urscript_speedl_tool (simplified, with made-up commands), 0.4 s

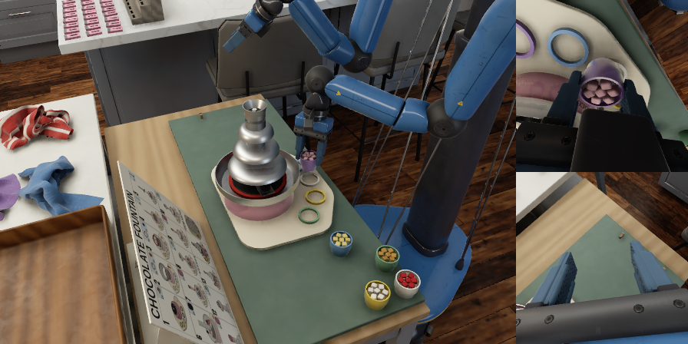R -89 502 1192, -69 70 18, 25 0 97, 68. L 121 746 946, -10 98 -19, 88 -1 -48, 51. Base. Camera 835, -2 64 76, 100 3 0

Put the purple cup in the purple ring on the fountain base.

right: speedl(in_tool([0.000, 0.000, 0.000, 0.00, 0.00, 0.00]), a=5)
right: rq_move(71)
left: speedl(in_tool([0.050, -0.206, -0.009, 0.00, 0.00, 0.00]), a=5)
left: rq_move(144)
set_base([0.000, 0.000, 0.000])
